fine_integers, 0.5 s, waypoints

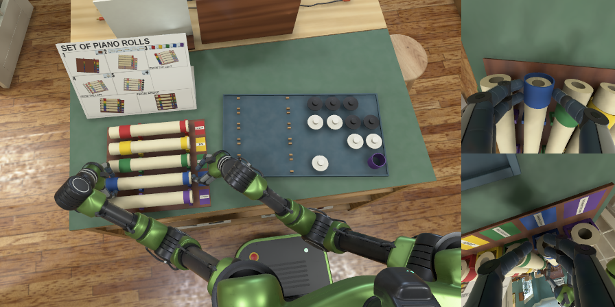R 460 326 45, 2 67 -75, -97 20 15, 17, tips 0 -18 145, 12 17 147, -12 16 147. L 457 628 53, 0 -13 -99, 100 -4 1, 44, tips 0 31 146, 12 -31 147, -12 -30 146. Base. Camera 160 245 1194, 30 -3 -95, -13 -99 0
46039,32641,4508,-15651,20447,7585,1720,0,-1768,14528,1151,1678,14678,-1152,1645,14654,45741,62773,5269,21952,21105,-1294,4398,0,3071,14565,1151,-3098,14655,-1152,-2978,14637,0,0,0

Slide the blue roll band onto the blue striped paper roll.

46079,32754,4510,-15650,20446,7582,1674,0,-1756,14550,1152,1669,14683,-1151,1771,14653,45728,61180,5277,22043,21200,-1185,2539,0,2112,14376,1151,-2333,14528,-1151,-2218,14506,-1,28,2
